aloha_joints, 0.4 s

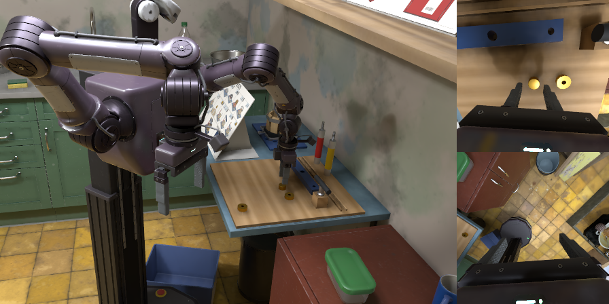R joints -5 143 24 108 -81 54 128, 406 -313 368, 0 0 -100, 0 -100 0, 110. L joints 120 -17 131 123 49 8 27, 358 373 59, 0 0 -100, 58 -82 0, 44. Torso joints 751. Base. Camera 836 -905 842, -43 78 -46, 86 51 5
[2.092, -0.292, 2.294, 2.146, 0.853, 0.143, 0.464, 0.40, -0.094, 2.499, 0.425, 1.886, -1.406, 0.939, 2.230, 1.00, 0.751, 0.000, 0.000, 0.000]

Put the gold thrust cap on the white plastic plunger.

[2.005, -0.264, 2.339, 2.101, 0.820, 0.068, 0.489, 0.40, -0.094, 2.498, 0.425, 1.887, -1.407, 0.939, 2.230, 1.00, 0.751, 0.000, 0.000, 0.000]
